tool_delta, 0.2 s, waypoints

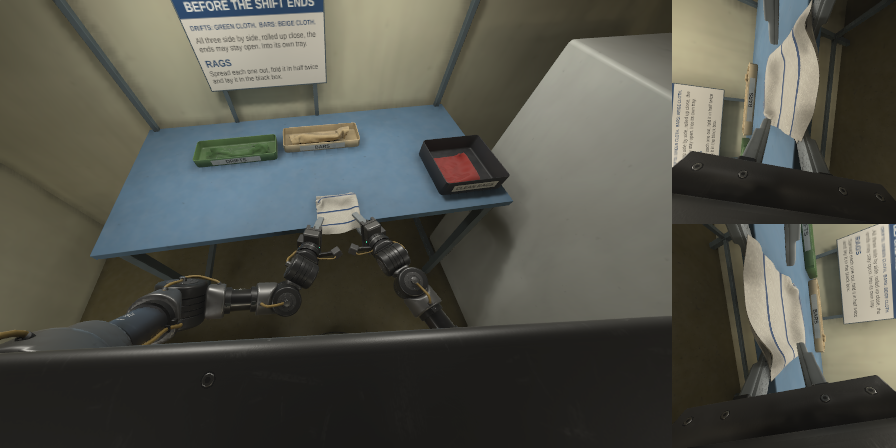R 71 648 429, -42 33 85, -14 -94 30, 36. L -54 649 409, 19 34 92, -7 94 -33, 36. Base. Head -3 57. Camera 671, 0 84 54, 100 0 0

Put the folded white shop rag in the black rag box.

R500497500500500500488 L500503500500500500485 B500500500
